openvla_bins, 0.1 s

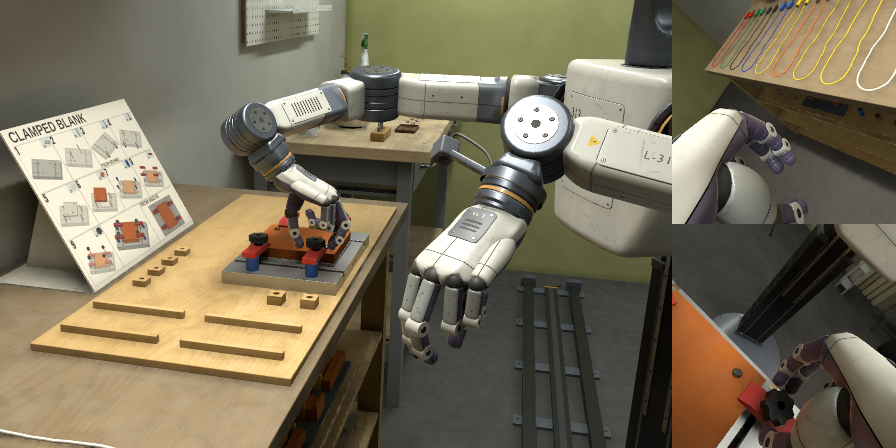R -34 28 1327, 1 96 27, 100 -1 -1, 40, tips 15 19 124, 23 74 125, 7 74 125, -10 41 66, -22 40 60. L 103 115 769, -6 96 27, 73 -14 67, 32, tips 15 -23 124, 23 -70 126, 6 -70 125, -10 -40 66, -22 -39 59. Base. Camera 494, 3 -96 -29

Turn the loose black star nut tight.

129 129 128 131 84 115 105 128 128 128 128 128 128 128 128 128 128 128 128 128 128 128 128 128 128 128 128 128 84 128 128 128 128 128 128 128 128 128 128 128 128 128 128 128 128 128 128
